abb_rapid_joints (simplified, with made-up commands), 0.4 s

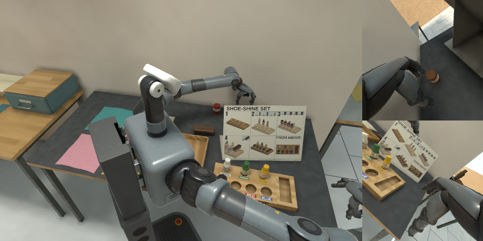R joints 67 83 -90 61 -19 63 87, 614 -415 176, 9 15 -99, 51 84 17, 96, tips 17 -13 122, 29 106 123, 6 107 125, -18 107 121. L joints 53 54 -41 74 71 -60 -1, 729 298 139, -1 -1 -100, -91 41 1, 69, tips 17 -4 124, 27 -89 125, 6 -90 124, -13 -40 67. Torso joints 636. Base. Camera -118 -545 994, 33 68 -66, 89 -46 -3
T_ROB_R: MoveAbsJ [66.9,83.2,-89.8,60.8,-18.7,62.5,87.3], v10, fine, tool0;
T_ROB_R: g_MoveTo 96.0;
T_ROB_R: Set_thumb [16.9,-12.7,121.9];
T_ROB_R: Set_index [29.1,106.0,123.5];
T_ROB_R: Set_middle [5.6,107.0,124.6];
T_ROB_R: Set_ring [-18.0,106.8,121.1];
T_ROB_L: MoveAbsJ [52.6,53.6,-40.6,74.0,71.5,-59.6,-0.9], v10, fine, tool0;
T_ROB_L: g_MoveTo 69.3;
T_ROB_L: Set_thumb [16.6,-3.9,123.9];
T_ROB_L: Set_index [27.4,-89.4,124.8];
T_ROB_L: Set_middle [5.6,-90.0,124.2];
T_ROB_L: Set_ring [-13.1,-40.4,66.6];
Set_torso [635.6];
Set_base [0.0,0.0,0.0];

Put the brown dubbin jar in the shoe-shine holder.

T_ROB_R: MoveAbsJ [66.9,83.3,-89.8,60.9,-18.6,62.5,87.3], v10, fine, tool0;
T_ROB_R: Set_thumb [16.8,-12.7,121.9];
T_ROB_L: MoveAbsJ [59.5,42.7,-44.0,57.9,69.8,-56.5,-5.2], v200, fine, tool0;
T_ROB_L: Set_thumb [16.8,-4.3,123.9];
T_ROB_L: Set_index [27.2,-88.9,124.8];
T_ROB_L: Set_middle [5.6,-90.2,124.3];
T_ROB_L: Set_ring [-13.1,-40.6,66.6];
Set_base [-0.2,0.0,0.0];
